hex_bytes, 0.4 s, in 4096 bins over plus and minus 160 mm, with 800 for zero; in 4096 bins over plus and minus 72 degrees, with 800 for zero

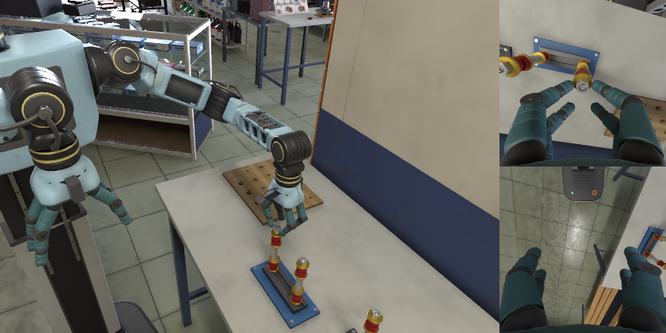R -252 410 407, 0 100 0, 74 0 67, 112, tips 19 -66 131, 19 66 131, -19 66 131, -19 -66 131. L 102 616 651, 0 100 0, -65 0 76, 23, tips 19 20 131, 19 -20 131, -19 -20 131, -19 20 131. Base. Camera 802, 2 57 82, 100 -3 0

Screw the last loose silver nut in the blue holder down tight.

8008008008008008000008008008008008008008008008008008008008618BB7F97FD80026CCC1800800800800800800800800800800800800800800800
